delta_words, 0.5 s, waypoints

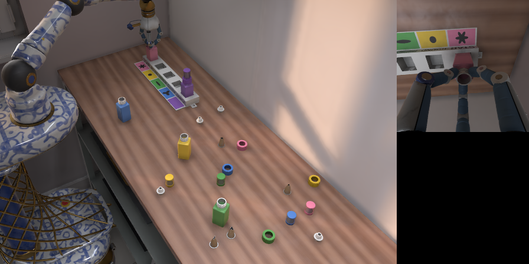R -210 992 1649, 0 100 7, 2 -7 100, 21, tips 0 -17 145, 17 10 146, -16 10 146. Base. Camera 1110, 0 69 73, 100 -1 0

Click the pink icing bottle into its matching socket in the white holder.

R right 1 down 21 away 4 tipnear 1 close 15t500523487i467484476m534484474
